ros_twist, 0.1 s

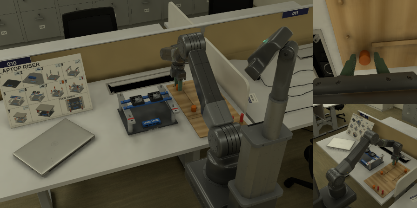R 737 -70 30, 0 0 -100, -100 0 0, 42. Base. Camera -843 581 1213, 75 -25 -61, -33 -94 -2

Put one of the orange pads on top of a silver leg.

twist: {linear: {x: 0.000, y: 0.000, z: 0.000}, angular: {x: 0.00, y: 0.00, z: 0.00}}
gripper: {position: 0.017}
cmd_vel: {linear: {x: 0.000, y: 0.000}, angular: {z: 0.00}}
